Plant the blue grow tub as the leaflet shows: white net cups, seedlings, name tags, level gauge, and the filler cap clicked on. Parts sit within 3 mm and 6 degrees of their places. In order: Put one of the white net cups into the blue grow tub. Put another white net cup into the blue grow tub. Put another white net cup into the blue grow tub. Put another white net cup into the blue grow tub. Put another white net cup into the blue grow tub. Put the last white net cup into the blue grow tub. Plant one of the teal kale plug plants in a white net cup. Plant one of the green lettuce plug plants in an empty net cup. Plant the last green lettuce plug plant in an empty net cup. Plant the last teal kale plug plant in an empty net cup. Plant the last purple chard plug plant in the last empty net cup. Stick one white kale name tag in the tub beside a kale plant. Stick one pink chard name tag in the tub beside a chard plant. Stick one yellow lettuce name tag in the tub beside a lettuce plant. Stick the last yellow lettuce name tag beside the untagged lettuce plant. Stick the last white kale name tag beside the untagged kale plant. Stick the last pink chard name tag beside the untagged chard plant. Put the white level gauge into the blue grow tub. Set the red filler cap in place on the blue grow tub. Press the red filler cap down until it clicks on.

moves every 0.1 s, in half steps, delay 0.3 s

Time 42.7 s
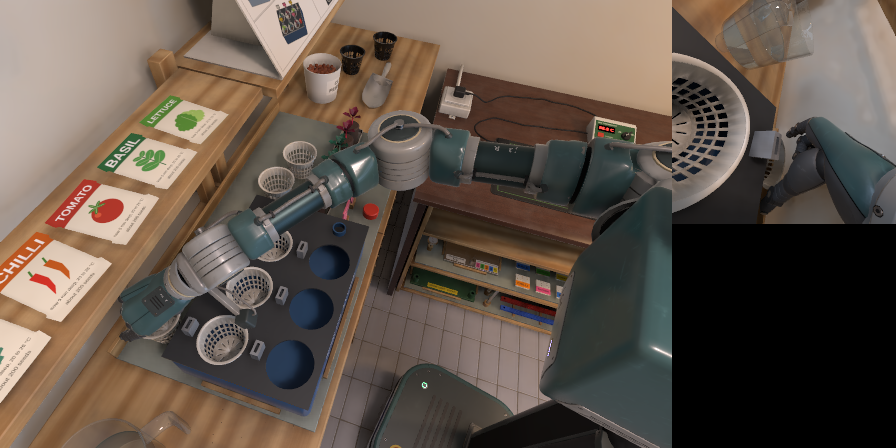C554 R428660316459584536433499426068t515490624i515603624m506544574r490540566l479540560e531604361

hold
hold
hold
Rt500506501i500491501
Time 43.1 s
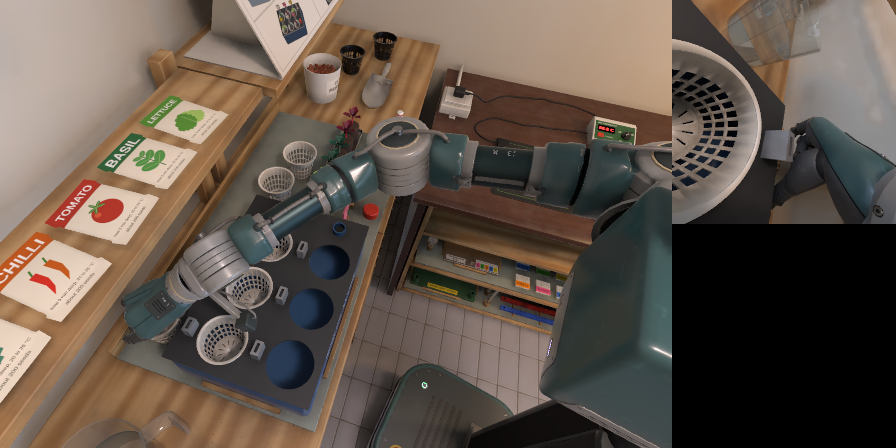C554 R428663315459584536433499426068t515491624i515603624m506544574r490540566l479540560e531606360

Rt500511501i500486501
Rt500511500i500487500
Rt500509500i500496500
Rt500500501r500500499
Rt500500501i500497501m500500497r500500497l500500498
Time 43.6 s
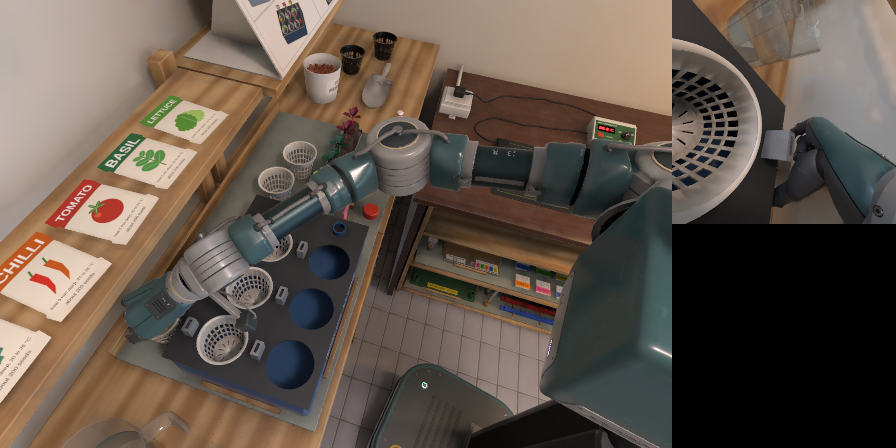C554 R428663315459584536433499426057t515497625i515594626m506544574r490540566l479540560e531606360

R503486497t500503500i500492501
R503464492499500503500i500494500m500500497r500500497l500500497
R505440478498500510500t500505500i500496500m500500497r500501498
R507422459498502519500r500501498l500500498
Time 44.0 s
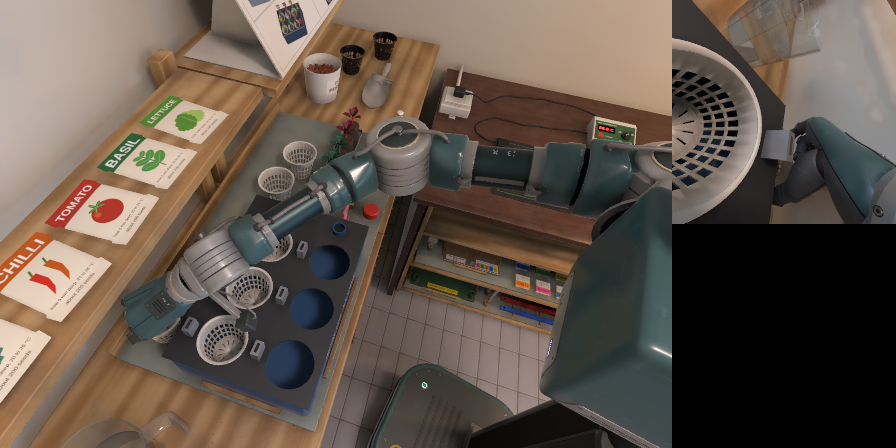C554 R428663316459584536433499426054t515499625i515591625m506544574r490540565l479540559e531606360

R516414444496502524500m500500498r500501498
R530414440497502526500
R549426440498502519500e504488514
R570442441496502506500e504484514
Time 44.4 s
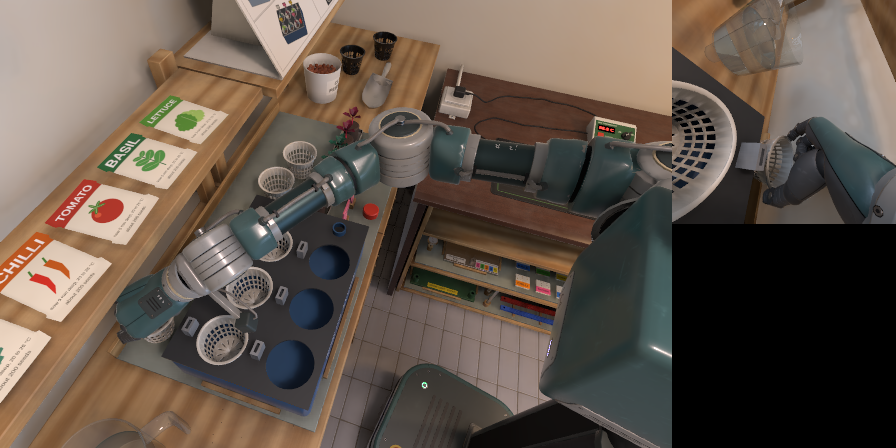C554 R428652311454581535433494426052t515499625i515589625m506544569r490541562l478540556e532602362

R587462449496502491500e504482514
R597476457498500481500e503482512
R604482467499500478500e505478515
R608482476499500478500e506476517
